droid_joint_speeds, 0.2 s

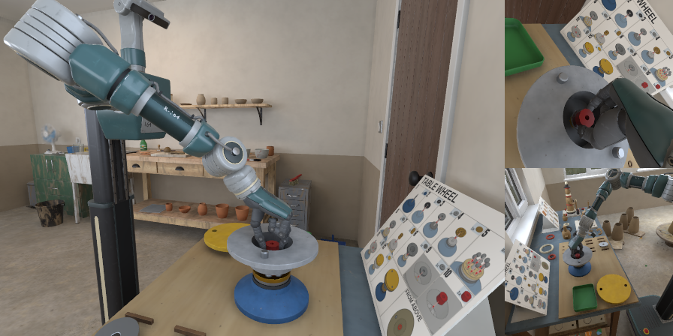R joints 101 52 -134 94 69 -21 36, 588 -226 140, -1 -1 -100, 91 41 -1, 13, tips 15 28 124, 15 67 125, 6 45 63, -10 42 56, -22 41 51. Torso joints 797. Base. Camera 701 -738 400, -29 94 -17, 95 30 1

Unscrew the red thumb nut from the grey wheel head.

[-0.14, 0.08, 0.21, -0.24, 1.84, 0.06, -2.45, 1.00, 0.001, -0.005, 0.002, -0.001, 0.005, 0.002, 0.000, 0.000, 0.000, 0.000, 0.000, 0.000, 0.000, 0.000, 0.000, -0.005, 0.000, 0.000, 0.00]
